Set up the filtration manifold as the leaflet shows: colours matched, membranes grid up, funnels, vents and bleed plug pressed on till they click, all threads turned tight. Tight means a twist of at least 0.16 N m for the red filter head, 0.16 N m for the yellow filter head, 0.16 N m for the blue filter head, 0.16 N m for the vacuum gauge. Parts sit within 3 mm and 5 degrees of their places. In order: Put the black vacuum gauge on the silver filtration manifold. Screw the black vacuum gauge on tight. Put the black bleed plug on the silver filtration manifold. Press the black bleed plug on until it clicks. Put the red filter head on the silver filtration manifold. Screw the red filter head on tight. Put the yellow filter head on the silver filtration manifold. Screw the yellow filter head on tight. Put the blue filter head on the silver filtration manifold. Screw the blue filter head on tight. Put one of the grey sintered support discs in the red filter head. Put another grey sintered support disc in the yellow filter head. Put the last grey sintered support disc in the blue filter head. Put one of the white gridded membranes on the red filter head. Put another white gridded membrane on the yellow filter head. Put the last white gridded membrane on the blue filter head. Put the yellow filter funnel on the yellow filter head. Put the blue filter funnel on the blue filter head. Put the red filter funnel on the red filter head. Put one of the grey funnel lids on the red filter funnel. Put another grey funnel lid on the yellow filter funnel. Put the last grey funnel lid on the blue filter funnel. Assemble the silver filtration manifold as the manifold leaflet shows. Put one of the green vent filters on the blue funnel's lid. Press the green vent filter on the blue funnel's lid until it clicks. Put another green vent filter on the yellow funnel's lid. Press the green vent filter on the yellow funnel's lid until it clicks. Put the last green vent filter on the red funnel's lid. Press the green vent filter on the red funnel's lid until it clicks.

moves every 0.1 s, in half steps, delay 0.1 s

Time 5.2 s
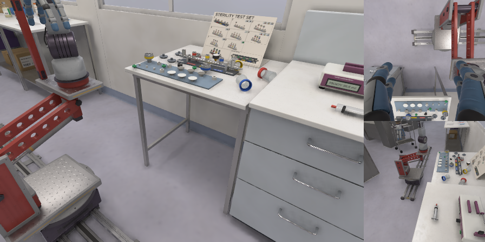C534 R396534437500600499419500559126t518426647i518574647m482574647r482426647e357468523

hold
B500497500
B500490500
B500479500
B500467499
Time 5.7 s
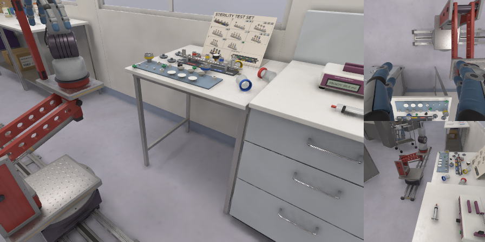C534 R399534435500600499419501559126t518426647i518574647m482574647r482426647e359468521

B499456499
B499447499
B500440499
B500434499
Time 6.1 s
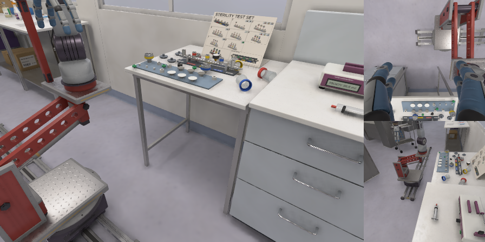C534 R415534423500600499419501559126t518426647i518574647m482574647r482426647e376468509

B499430499
B499428499
B500427499
B500428499
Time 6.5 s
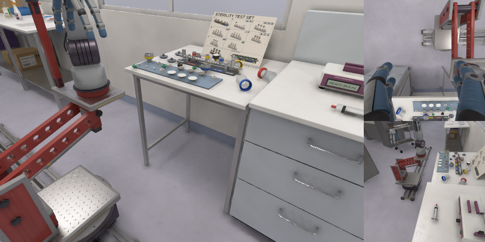C534 R438534405500600499419501559126t518426647i518574647m482574647r482426647e399468492

B499430499
B499435499
B500441499
B500449499
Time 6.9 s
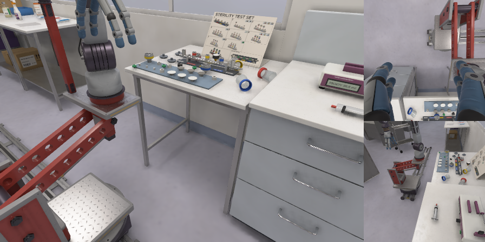C534 R459534389500600499419500559126t518426647i518574647m482574647r482426647e420468476

B500459500
B500469500
B500480500
hold
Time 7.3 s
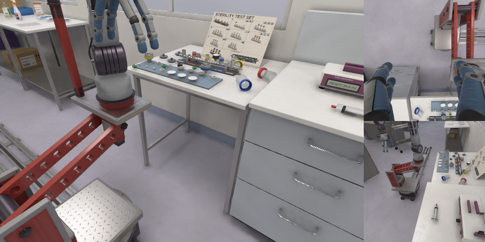C534 R470534381500600499419500559126t518426647i518574647m482574647r482426647e431468468

hold
hold
R501474504500484500500t500503500i500497500m500497500r500503500
R505446511500462500500t500506500i500494500m500494500r500506500
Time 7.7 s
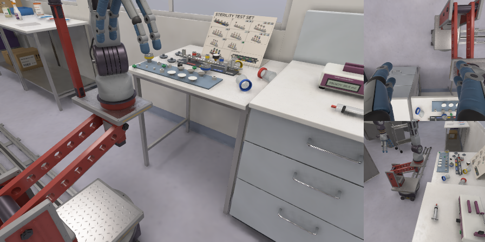C534 R470533381500600499418500557126t518427647i518573647m482573647r482427647e431468468

R514428528500430500500t500509500i500491500m500491500r500509500
R525430550500404500500t500511500i500490500m500490500r500510500
R538436576500390500500t500509500i500489500m500489500r500511500
R545444597500388500500t500507500i500489500m500489500r500511500
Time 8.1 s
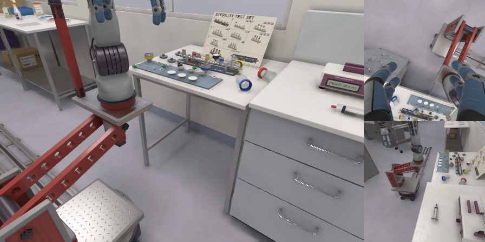C534 R475519390500600499400500501106t518439647i518561647m482561647r482439647e429467473

R551456612502390500500t500505500i500489500m500489500r500511500
R552464620502394500500t500505500i500489500m500489500r500511500
R554474623502402500500t500506500i500489500m500489500r500511500
R552478622502410498500t500507500i500489500m500489500r500511500
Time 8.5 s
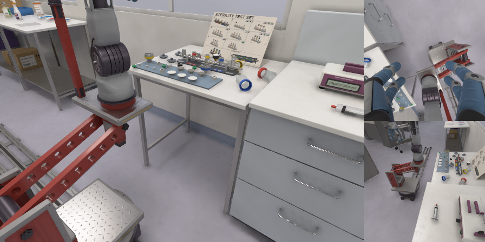C534 R486511413499600498425498433087t518446647i518548647m482548647r482452647e422468482

R550486616502418498500t500508500i500489500m500489500r500511500
R537492586502440498500t500509500i500489500m500489500r500511500
R518498543502470500500t500509500i500495500m500495500r500505500
Rt500509500i500495500m500495500r500505500
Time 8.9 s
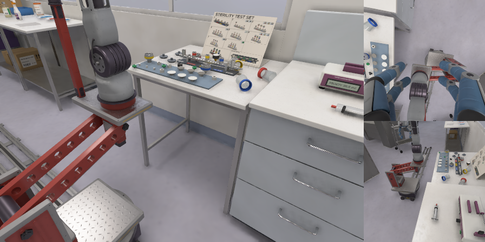C534 R493509431500600498460498408063t518457647i518536647m482536647r482464647e417468483

Rt500509500
Rt500504500
Rt500505500
R506494499502480500500t500506499i500490498m500490498r500510498
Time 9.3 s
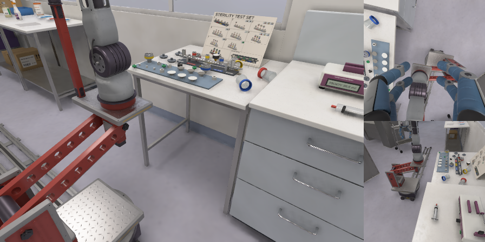C534 R493509431500600499460499408054t518464647i518534647m482534647r482466647e417468483

R514482498502442500500t500501499i500499499m500499499r500501499
R530476500500408500500t500501500i500501500m500501500r500499500
R548478505500392500500
R567486511502388500500
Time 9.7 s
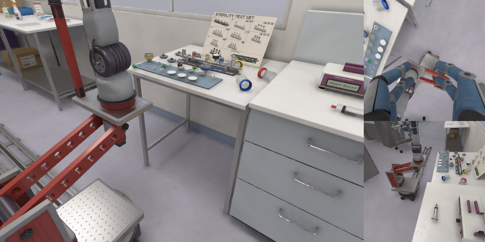C534 R499505431500600499512499401050t518466647i518533647m482533647r482467647e421468480

R584494522502386500500
R598504538502388500500
R607514557500390500500t500499500
R609524574500396500500
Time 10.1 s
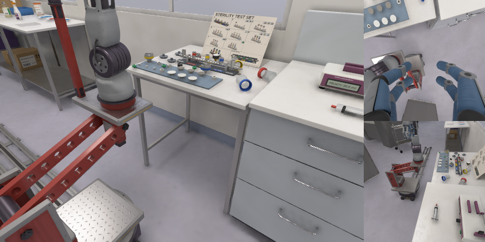C534 R520506440499600499584500445051t518466647i518533647m482533647r482467647e434467473

R603530585502404498500
R594536594502414498500
R585540601502422498500
R576544607502426500500
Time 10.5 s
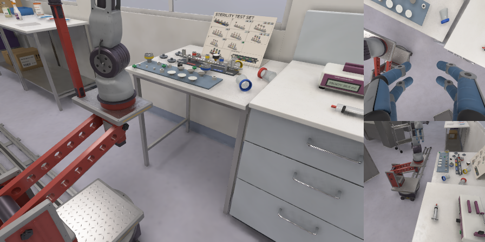C534 R537512457499600499600501495051t518466647i518533647m482533647r482466647e446469473

R572546609502430500500
R563546614502434498500
R556548617502438498500
R548550618502440498500
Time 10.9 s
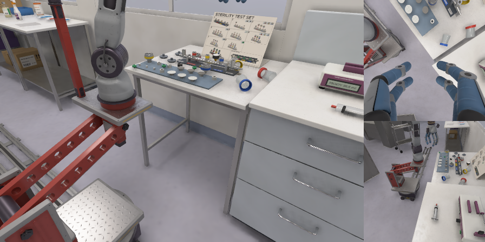C534 R550521479499600499591501541051t518466647i518533647m482533647r482466647e457471477

R544554619502442500500
R538554620502444500500
R533556624500444500500
R527556623502444498500
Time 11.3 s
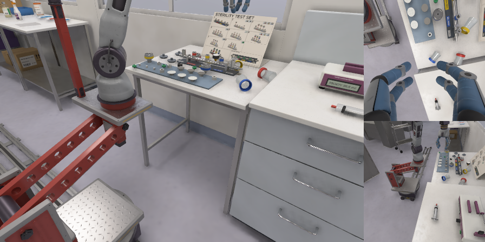C534 R558532504499600498568502573051t518466647i518533647m482533647r482466647e466475484

R521556624502446498500
R517558624502448500500
R513558625502448500500
R509560624502446500500
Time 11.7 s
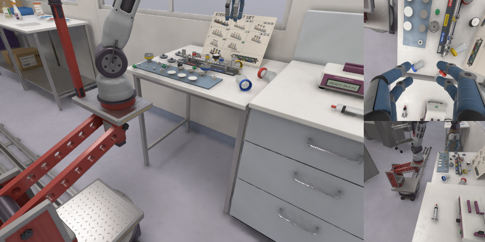C534 R562544529499600498536502593052t518466647i518533647m482533647r482466647e474480494

R503560624502446498500
R499564625502446498500
R497564623502446500500
R493564622500444500500
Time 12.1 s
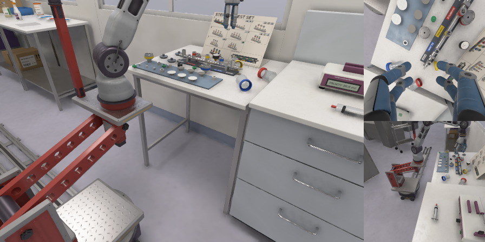C534 R562556554500600499499501600052t518466647i518533647m482533647r482466647e480487507

R489566622500444500500
R485566621502440500500
R485570619502438500500
R482568613502434500500
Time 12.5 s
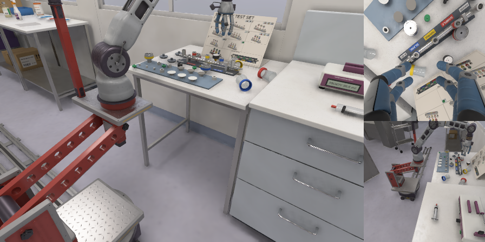C534 R559569578500600498459501591052t518466647i518533647m482533647r482466647e485496521

R481566606502430500500
R483556591502428500500
R486548575502426500500
R489532551502440500500
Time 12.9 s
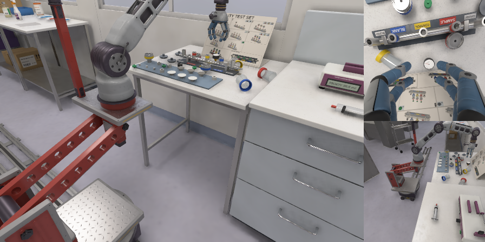C534 R555582598500600499416501555052t518466647i518533647m482533647r482466647e488507533

R494518525502468500500
hold
hold
hold
R506522499t500502500i500498500m500498500r500502500
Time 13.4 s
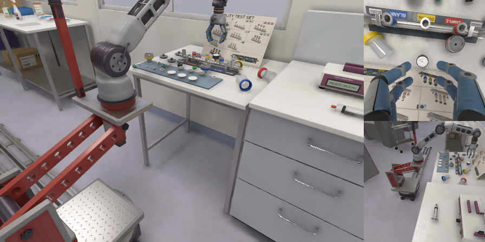C534 R555583600500600499412501548052t518466647i518533647m482533647r482466647e488509535

R510546499t500504499i500494499m500494499r500506499
R512572500t500502500i500499500m500498500r500502500
R508578501502498500500
R506576501i500502500m500502500
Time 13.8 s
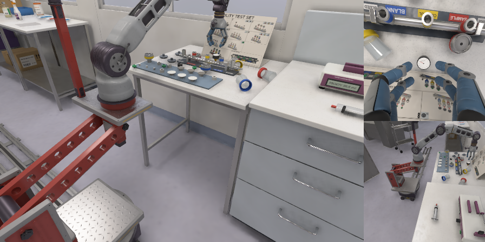C534 R557595600500600500412500548047t518468647i518531647m482530647r482469647e490512536

R502566500i500501500
R500550500m500501500r500499500
R498534500
R500516500
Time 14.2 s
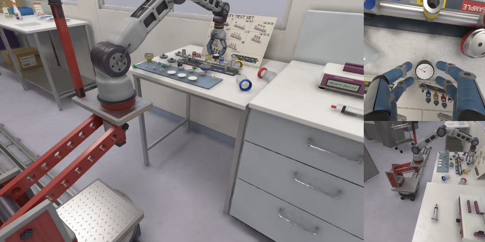C534 R557606600500600500412500547048t518468647i518532646m482532646r482469647e492515538

R500508500
hold
hold
hold
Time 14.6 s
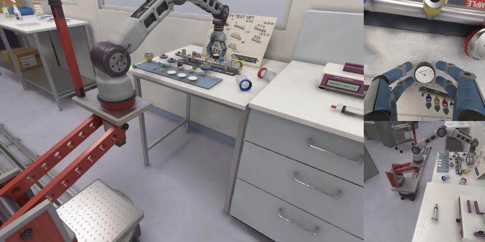C534 R557607600500600500412500547048t518468647i518532646m482532647r482468647e492516538

Rt500504500i500497500m500497500r500504500
Rt500505500i500495500m500495500r500505500
Rt500505500r500505500
Rt500505500i500495500m500495500r500505500
Rt500505500i500495500m500495500r500505500
Rt500505500i500495500m500495500r500505500
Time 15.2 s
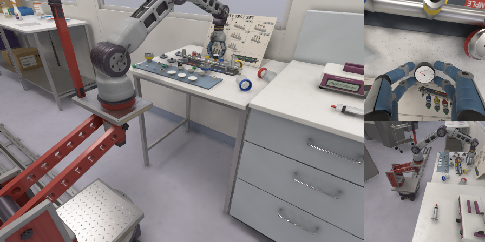C534 R557607600500600500412500547036t518475647i518526646m482526647r482474647e492516538

Rt500505500i500495500m500495500r500505500
Rt500505500i500495500m500495500r500505500
Rt500501500i500499500m500495500r500505500
Rt500503499i500497499m500497499r500503499
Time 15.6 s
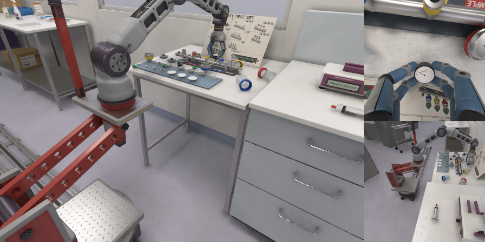C534 R557607600500600500412500547028t518479647i518523647m482522647r482479647e492516538

Rt500508497i500489496m500489496r500510496
Rt500511496i500484495m500486495r500514495
Ri500485495m500486495
hold
Ri500487496
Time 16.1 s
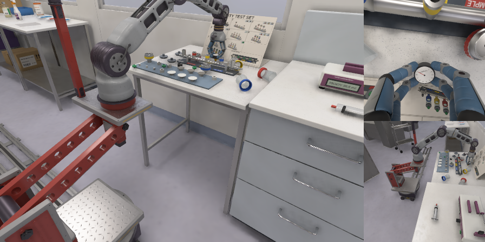C534 R557607600500600500412500547024t519480646i518521646m482520646r482481646e492516538

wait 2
R488478502500480500500
R473454502500460500500
R447434503500444500500
R425432504500440500500t500510496i500486495m500486495r500514495
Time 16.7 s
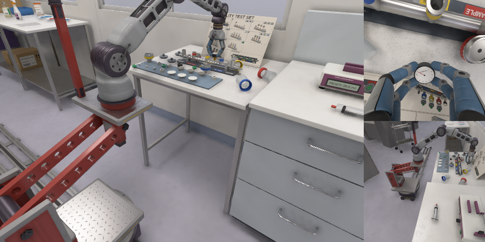C534 R554601601500600500405500531024t519480646i518521646m482520646r482481646e488510536

R402430505500436500500t500512496i500484495m500484495r500516495
R390434507500434500500t500513495i500482493m500482493r500518493
R382444506500434500500i500481493r500518493
R378454505500434502500t499513495m500482493
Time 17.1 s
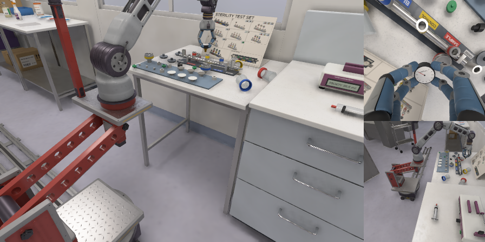C534 R534588602501600500401501487024t519481646i518521646m482520646r482481646e473495532

R382468506500432502500
R392484505500432502500
R417508505500436502500
R445524502500444502500
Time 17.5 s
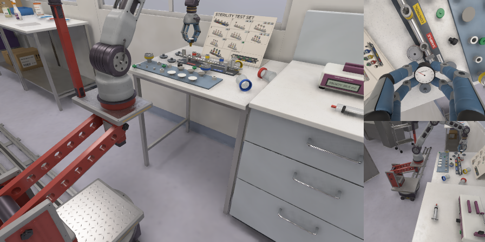C534 R511583603501600500418501443023t519481646i518521646m482520646r482481646e461487528

R473524502500466500500
R490508501500486500500
hold
hold
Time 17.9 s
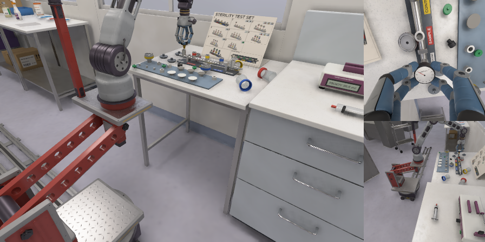C534 R506586603500600500431500427023t519481646i518521646m482520646r482481646e460487529

hold
R500508502
R497514504
R498518502
R500516500
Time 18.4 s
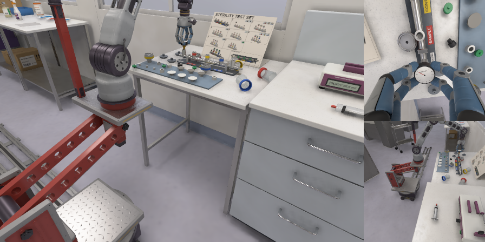C534 R506588603500600500431500427023t519481646i518521646m482520646r482481646e460488529

R500516500
R500514500
R500508500
hold
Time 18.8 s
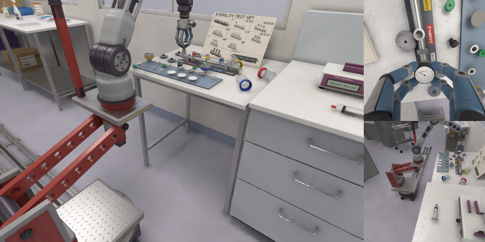C534 R505591603500600500431500427023t519481646i518521646m482520646r482481646e461488530

hold
R502504500500546500500
R502504500500594500500
R502504498500620500500
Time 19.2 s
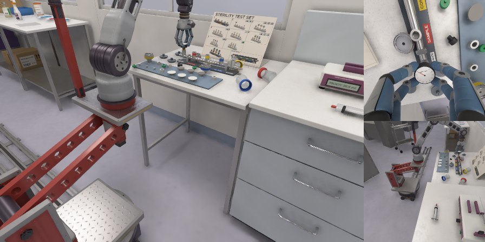C534 R505591603500600500413500450023t519481646i518521646m482520646r482482646e461488530

R500502498500622500500
R500502498498622500500
R500502498498624500500
R500502498498622500500
